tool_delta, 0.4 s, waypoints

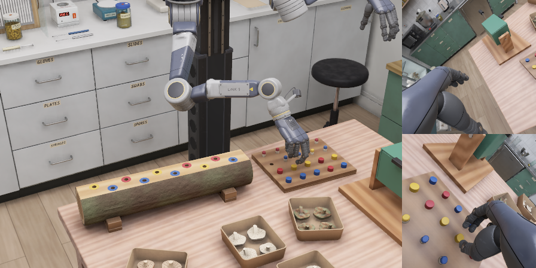R 298 992 1539, 0 100 0, 64 0 -77, 22, tips 15 28 124, 24 66 126, 6 65 125, -10 40 66, -22 39 60. L 583 679 1829, 0 100 0, -47 0 88, 96, tips 15 12 123, 21 -106 124, 4 -106 125, -13 -107 122, -28 -104 102. Base. Camera 1915, 0 51 86, 100 1 0

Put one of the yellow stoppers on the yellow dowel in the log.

R499500514500500500498t500501500i500498500m500498500r500500499l501499500 L500500500500500500500 B500500500
